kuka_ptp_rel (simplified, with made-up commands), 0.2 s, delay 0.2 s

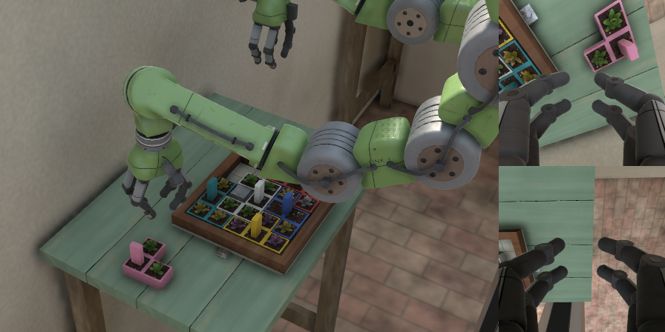R joints 10 -11 81 39 126 140 -142, 513 -273 180, 0 0 -100, -20 -98 0, 36, tips 19 -26 147, 18 26 146, -18 26 147, -18 -26 146. L joints -1 15 34 57 134 132 3, 588 178 114, 3 -4 -100, 65 76 -1, 26, tips 18 21 147, 18 -21 146, -18 -20 146, -18 21 146. Torso joints 822. Base. Camera 162 1021 1005, 22 -73 -65, -95 -31 3

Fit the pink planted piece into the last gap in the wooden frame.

R: PTP_REL {A1 0.06, A2 -0.12, A3 0.08, A4 0.06, A5 0.01, A6 0.02, A7 -0.06}
R: GRIP(35.5)
L: PTP_REL {A1 1.98, A2 4.80, A3 -4.26, A4 -3.02, A5 0.80, A6 -2.59, A7 9.18}
L: GRIP(26.9)
